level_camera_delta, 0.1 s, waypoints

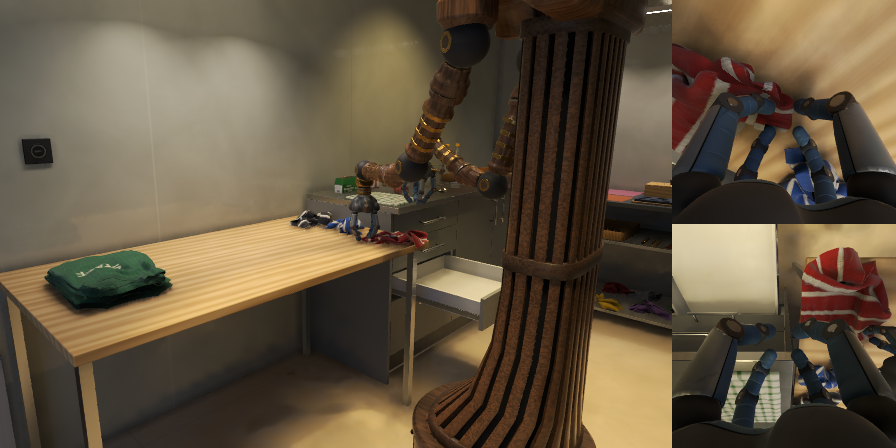R 360 360 2077, -6 100 6, -100 -6 -2, 40, tips 0 -30 179, 30 0 179, 0 30 179, -30 0 179. L 120 501 1977, 0 100 -1, -69 0 -72, 45, tips 0 33 178, 31 1 177, 0 -32 178, -33 0 178. Base. Camera 1319, 0 22 98, 100 0 0

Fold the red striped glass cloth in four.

R500500500501500500499t500501499i499500499m500499499r500500501 L500502498501500501498t500497501i496500502m500502501r506500501 B500500500
